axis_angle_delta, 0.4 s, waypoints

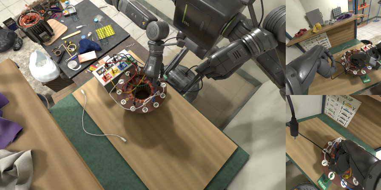R 426 104 217, -14 28 -95, 94 33 -4, 8, tips 18 31 107, 18 64 108, 6 44 74, -10 40 66, -22 39 60. L 386 221 415, 16 -37 -91, -98 0 -17, 0, tips 18 -40 107, 19 -52 108, 7 -45 63, -10 -43 56, -22 -42 51. Base. Camera 687 294 832, -23 -29 -93, -74 67 -2

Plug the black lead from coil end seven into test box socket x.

right position: 0.2 -0.2 2.5; rotation: -0.33 0.87 0.37 0.1; gripper: 1.2; thumb: 0.0 -0.3 0.0; index: 0.0 0.2 0.0; middle: 0.0 0.0 -0.1; ring: 0.0 0.0 0.0; little: 0.0 0.0 0.0
left position: 0.0 0.0 0.0; thumb: 0.3 -1.8 -1.3; index: 0.4 1.6 -1.3; middle: 0.0 0.0 0.0; ring: 0.0 0.0 0.0; little: 0.0 0.0 0.0
base: 0.0 0.0 0.0
